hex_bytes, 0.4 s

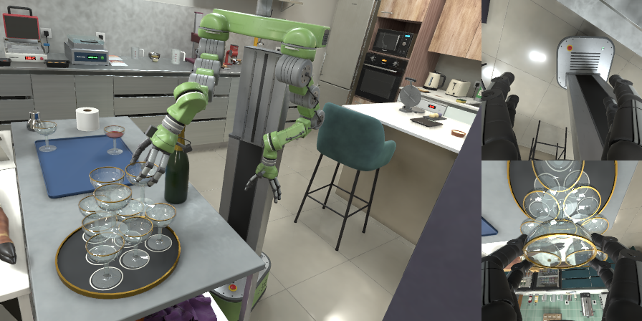R -221 462 843, -45 87 -21, 43 1 -90, 81, tips 19 -51 147, 18 46 147, -18 46 147, -18 -50 147. L 205 739 1291, 0 100 0, -87 0 50, 126, tips 18 74 147, 18 -74 147, -18 -74 147, -18 74 147. Base. Camera 744, 6 42 91, 99 -14 0

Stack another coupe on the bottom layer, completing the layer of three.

8B280193180080080078B7FC7B87FE80087E814800880814800775811800800800800800800000800800800800800800800800800800800800800800800
